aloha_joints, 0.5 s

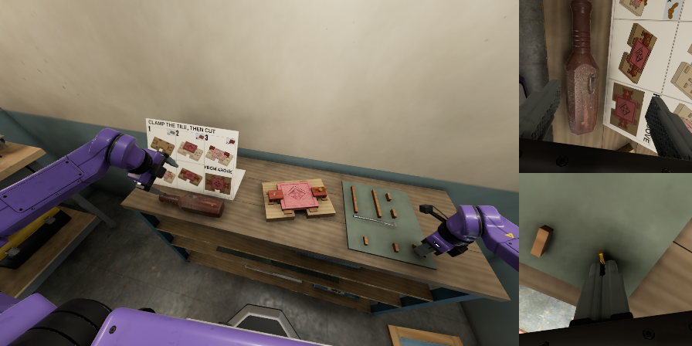R joints 143 92 21 100 60 89 -50, 414 -511 34, -1 0 -100, 55 -83 -1, 3. L joints 143 91 45 124 53 95 83, 470 382 205, 39 1 -92, 90 -21 38, 94. Torso joints 794. Base. Camera 129 11 649, 67 10 -73, 14 -99 0
[2.502, 1.588, 0.794, 2.157, 0.919, 1.651, 1.456, 1.00, 2.498, 1.599, 0.362, 1.745, 1.043, 1.554, -0.871, 0.04, 0.794, 0.000, 0.000, 0.000]

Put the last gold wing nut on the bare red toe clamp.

[2.502, 1.590, 0.794, 2.158, 0.918, 1.653, 1.455, 1.00, 2.521, 1.629, 0.414, 1.778, 0.981, 1.659, -0.897, 0.00, 0.794, 0.000, 0.000, 0.000]
